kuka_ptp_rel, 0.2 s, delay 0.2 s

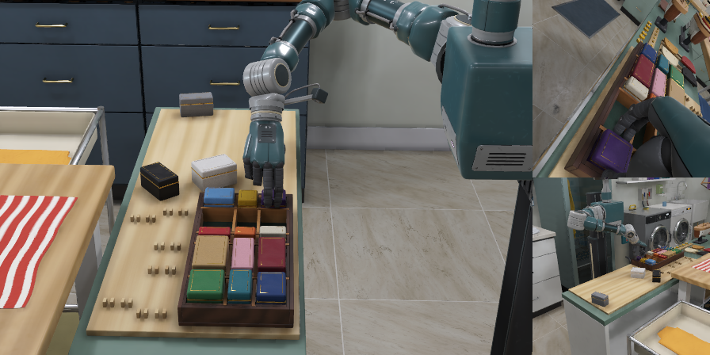R joints 100 53 -114 118 110 -41 -38, 417 -56 870, 1 -1 -100, 0 100 -1, 43, tips 15 17 124, 24 76 125, 6 76 125, -10 42 56, -22 42 51. Torso joints 630. Base. Camera 411 1326 1647, 1 -88 -47, -100 -2 1

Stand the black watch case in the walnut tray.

PTP_REL {A1 1.00, A2 -0.03, A3 -0.84, A4 -6.42, A5 -0.76, A6 1.18, A7 5.18}
GRIP(61.3)
SET_ring({ring_x 0.0, ring_y -1.1, ring_z 3.7})
SET_little({little_x -0.2, little_y -0.9, little_z 2.3})
SET_torso({t1 2.7})
